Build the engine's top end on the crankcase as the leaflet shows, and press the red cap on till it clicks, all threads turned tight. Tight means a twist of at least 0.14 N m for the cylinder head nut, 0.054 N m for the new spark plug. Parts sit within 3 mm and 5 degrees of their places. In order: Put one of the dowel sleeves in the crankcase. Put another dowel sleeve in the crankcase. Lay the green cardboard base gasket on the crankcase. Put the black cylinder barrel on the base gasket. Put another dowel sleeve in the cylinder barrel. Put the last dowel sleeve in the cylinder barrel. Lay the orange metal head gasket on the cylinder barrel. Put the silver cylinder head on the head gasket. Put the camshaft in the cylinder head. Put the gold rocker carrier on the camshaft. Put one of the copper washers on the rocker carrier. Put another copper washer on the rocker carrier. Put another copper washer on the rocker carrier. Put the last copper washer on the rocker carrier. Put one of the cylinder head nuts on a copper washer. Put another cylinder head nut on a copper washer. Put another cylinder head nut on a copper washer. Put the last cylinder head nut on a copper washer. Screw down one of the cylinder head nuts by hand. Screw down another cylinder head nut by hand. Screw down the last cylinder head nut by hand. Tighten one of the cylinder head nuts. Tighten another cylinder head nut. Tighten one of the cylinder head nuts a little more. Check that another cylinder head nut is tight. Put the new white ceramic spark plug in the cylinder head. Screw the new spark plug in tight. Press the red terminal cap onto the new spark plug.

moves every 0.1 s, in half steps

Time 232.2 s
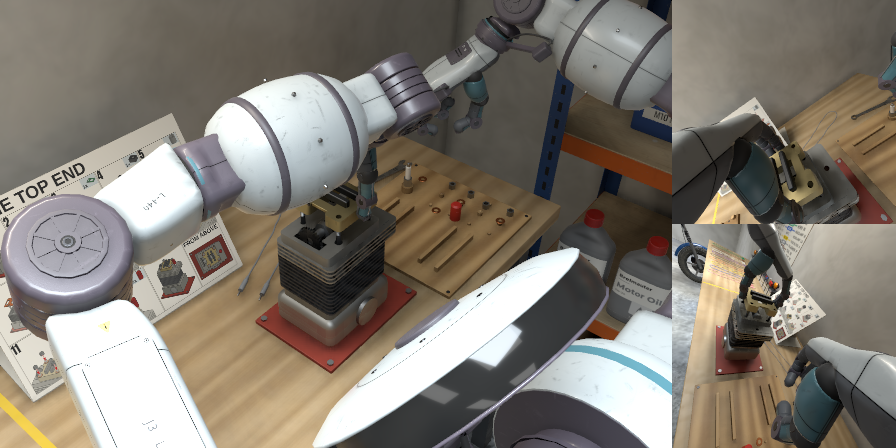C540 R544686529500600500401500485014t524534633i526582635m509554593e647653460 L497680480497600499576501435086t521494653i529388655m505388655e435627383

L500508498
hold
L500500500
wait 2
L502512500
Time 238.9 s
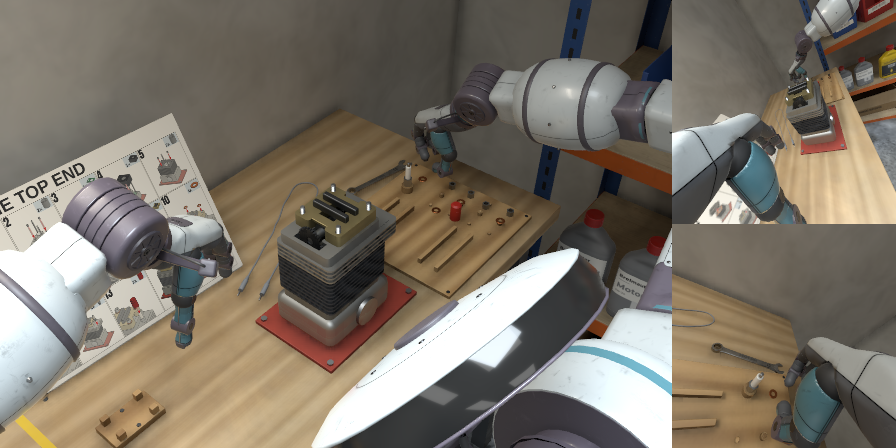C540 R546731566501600499464501593014t524534633i526582635m509554593e636646466 L452686430500600501475501403108t521506653i530378655m506378655e381657313

R500528524502524500500
R500514512502514500500
L502500502
R500500500
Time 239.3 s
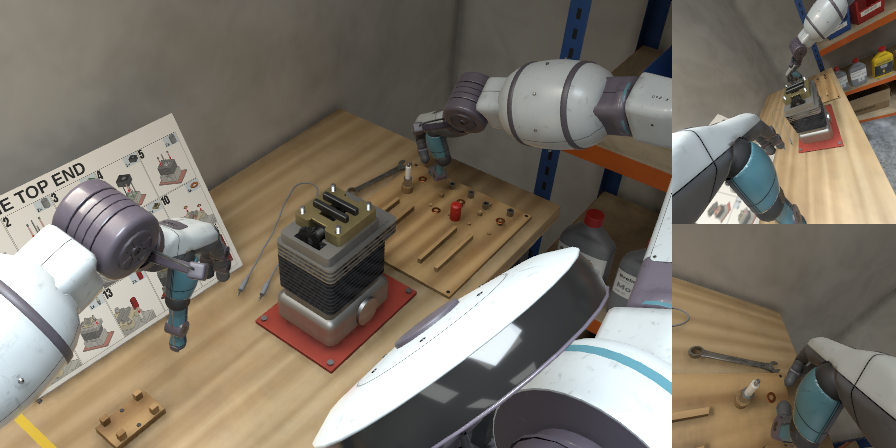C540 R546735569501600500476500597014t524534633i526582635m509554593e631643468 L452686429500600500473500404108t521506653i530378655m506378655e381657312

hold
hold
hold
hold
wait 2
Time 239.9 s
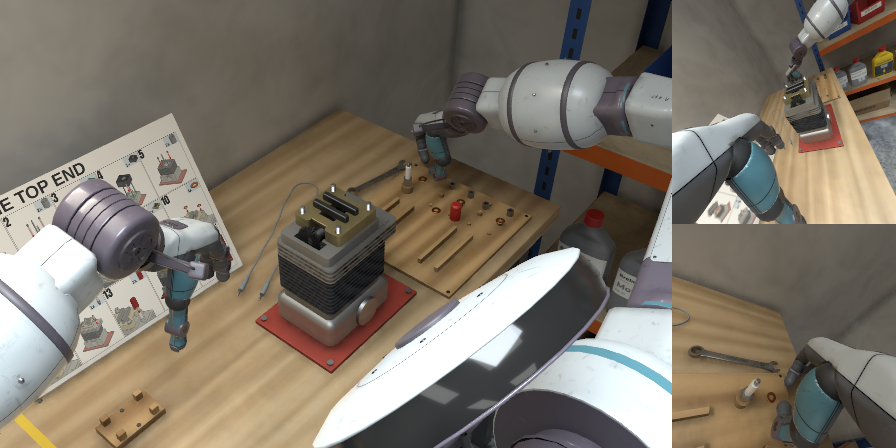C540 R546735569501600500475500597014t524534633i526582635m509554593e630643468 L452686429500600500474500404108t521506653i530378655m506378655e381657312

R491512497498500500500
R483524495496502501500
R483526497
R490520500
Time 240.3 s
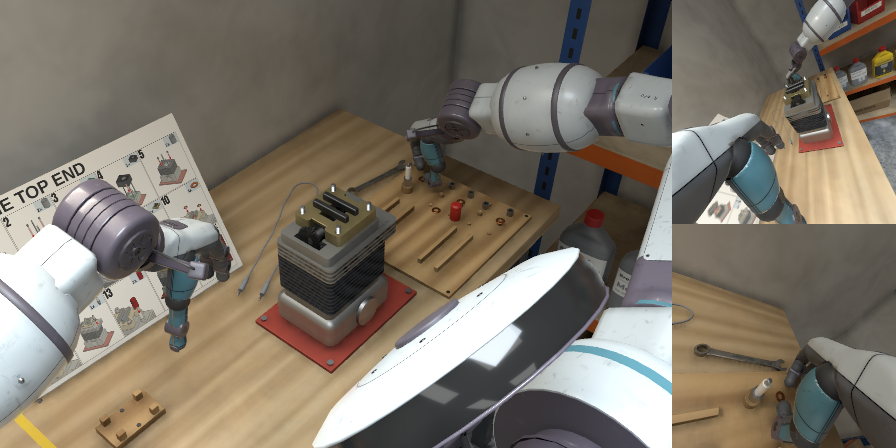C540 R543739569501600498476502597014t524534633i526582635m509554593e627643470 L451686429500600500474500404108t521506653i530378655m506378655e381657312

R498512500
hold
hold
hold
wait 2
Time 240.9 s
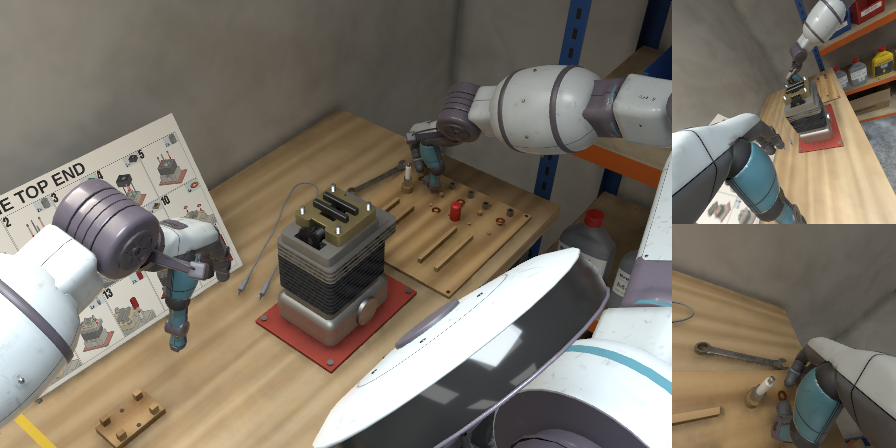C540 R543740569501600499476502597014t524534633i526582635m509554593e627643470 L452686429500600500474500404108t521506653i530378655m506378655e381657312

hold
R498500500
hold
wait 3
R500502500
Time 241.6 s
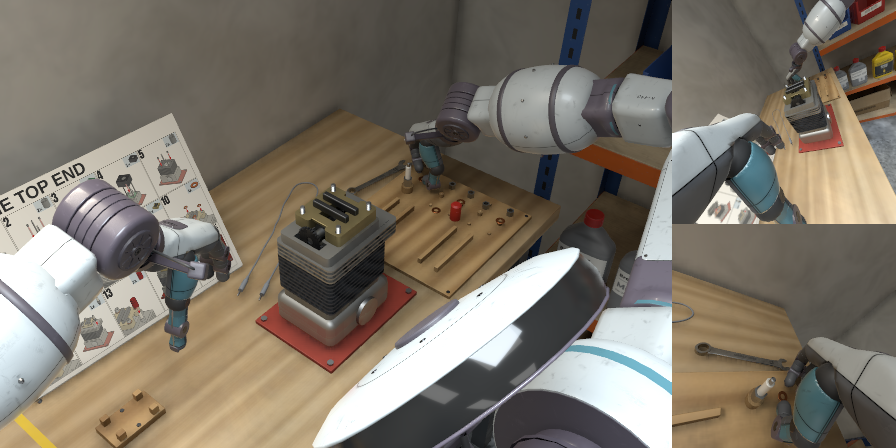C540 R543740569501600499476502597014t524534633i526582635m509554593e627643470 L452686429500600500474500404108t521506653i530378655m506378655e381657312

R500506500
R500508500
R500510500
R500500500
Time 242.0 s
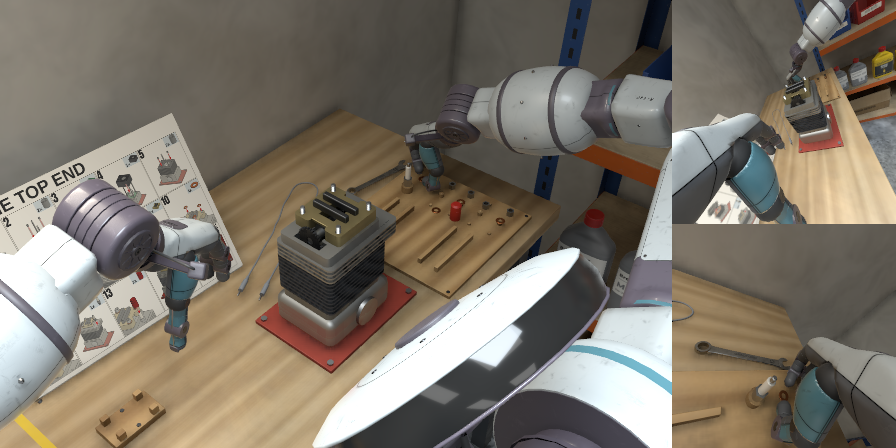C540 R543741569501600499476501597013t524534633i526582634m509554593e626643470 L452686429500600500474500404108t521506653i530378655m506378655e381657312

Ri499501501
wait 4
Rt500502500i500498500
Rt500505500i501495500
hold
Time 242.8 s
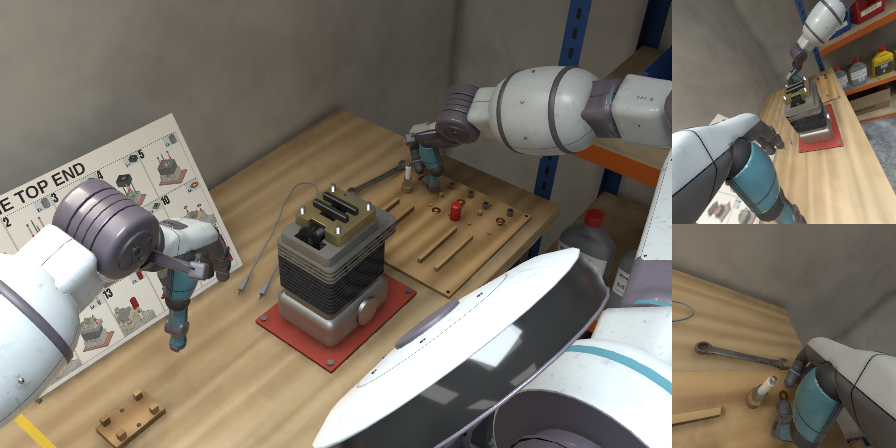C540 R543741569501600499476502597011t524536633i526580635m509554593e626643470 L452686429500600500474500404108t521506653i530378655m506378655e381657312

Ri501495500
Ri500495500
Rt500501500i500495500
Rt500502500i501495500
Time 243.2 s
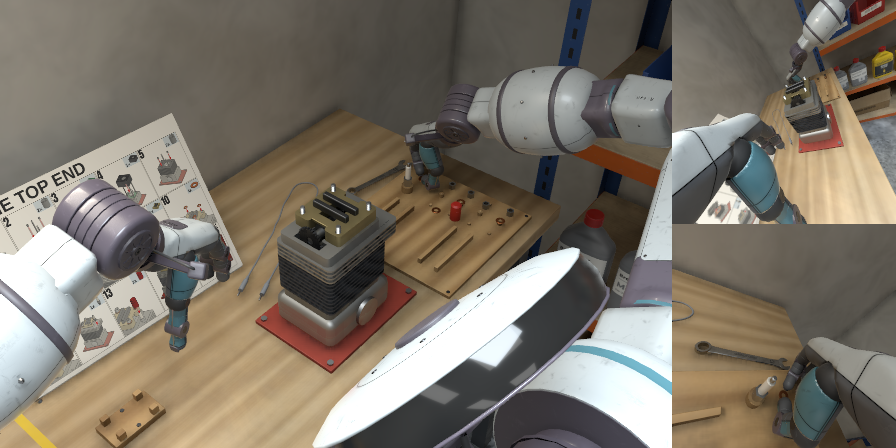C540 R543741569501600499476502597004t524540633i527574635m509554593e626643470 L452686429500600500474500404108t521506653i530378655m506378655e381657312

Rt500503500i501495500
Rt500504500i501495500
Rt500501499i500499499m500500499
R500502498t500503498i500498498m500500496
